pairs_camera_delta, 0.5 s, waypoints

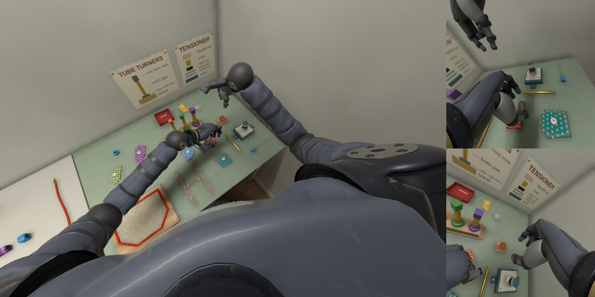R 1 -203 637, 0 43 90, -33 -85 41, 20, tips 15 23 124, 15 71 126, 6 43 74, -10 40 66, -22 39 59. L -24 -42 691, 40 37 84, -45 88 -17, 9, tips 17 -29 106, 18 -62 108, 6 -43 74, -10 -40 66, -22 -39 59. Base. Camera 1499, 0 -43 -90

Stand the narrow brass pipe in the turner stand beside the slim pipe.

R: position x=+0 y=+0 z=+0 thumb thumb_x=+0 thumb_y=+0 thumb_z=+0 index index_x=+0 index_y=+0 index_z=+0 middle middle_x=+0 middle_y=+0 middle_z=+0 ring ring_x=+0 ring_y=+0 ring_z=+0 little little_x=+0 little_y=+0 little_z=+0 | L: position x=+102 y=+27 z=+61 rotation rx=+3.5 ry=-9.9 rz=+32.6 grip=-1 thumb thumb_x=+1 thumb_y=-1 thumb_z=+0 index index_x=+0 index_y=+0 index_z=+0 middle middle_x=+0 middle_y=+0 middle_z=+0 ring ring_x=+0 ring_y=+0 ring_z=+0 little little_x=+0 little_y=+0 little_z=-1 | base forward=+0 left=+0 turn_left=+0.0
